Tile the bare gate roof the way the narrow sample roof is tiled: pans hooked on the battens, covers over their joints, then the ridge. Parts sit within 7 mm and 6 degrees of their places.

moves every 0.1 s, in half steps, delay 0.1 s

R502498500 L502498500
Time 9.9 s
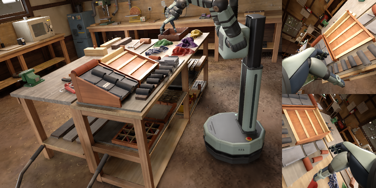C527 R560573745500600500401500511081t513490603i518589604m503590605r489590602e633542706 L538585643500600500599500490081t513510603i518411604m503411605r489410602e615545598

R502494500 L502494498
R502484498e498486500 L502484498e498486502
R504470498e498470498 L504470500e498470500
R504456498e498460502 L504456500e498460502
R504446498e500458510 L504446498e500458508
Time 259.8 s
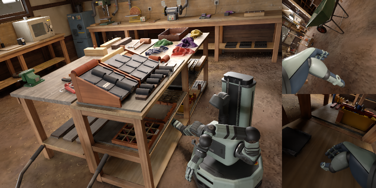C527 R504849744449585514553518583024t513521604i517557605m503558605r489558602e562817659 L538746467500600500579499562081t513510603i518411604m503411605r489410602e624707488

hold
R500498500500500500500
hold
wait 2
B496498503
B488494507
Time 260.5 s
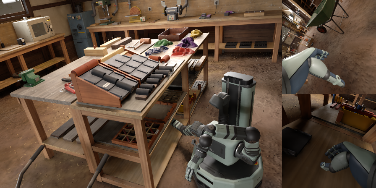C527 R504849744449585514553518583024t513521604i517557605m503558605r489558602e561817659 L538746467500600500579499562081t513510603i518411604m503411605r489410602e624707488

B479490512
B471486517
B463482522
B457478526
B451475529
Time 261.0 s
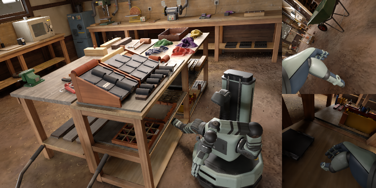C527 R501849750449585511549518585024t513521604i517557605m503558605r489558602e563817668 L549746475500600501576499566081t513510603i518411604m503411605r489410602e634707500

B446473532
B442471535
B439469537
B438468537
B438468537
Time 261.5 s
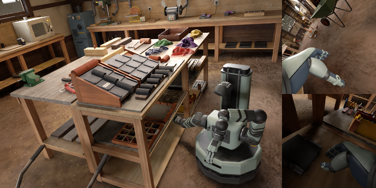C527 R493849764448585505538518591024t513521604i517557605m503558605r489558602e564817690 L575746497500600500567500574081t513510603i518411604m503411605r489410602e656707532

B439468537
B441470536
B444472534
B447473532
B452476529
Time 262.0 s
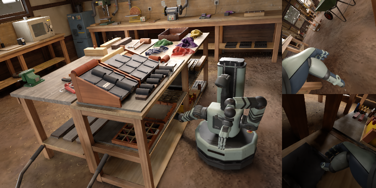C527 R482849778447585498525518595024t513521604i517557605m503558605r489558602e563817715 L600746524500600500556500583081t513510603i518411604m503411605r489410602e675707570

B459479525
B467483520
B474487515
B482492511
B490496506
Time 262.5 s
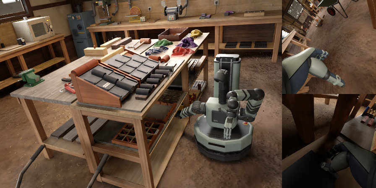C527 R474849786448585493517518597024t513521604i517557605m503558605r489558602e560817730 L613746544500600500549500587081t513510603i518411604m503411605r489410602e684707596

hold
hold
hold
hold
hold
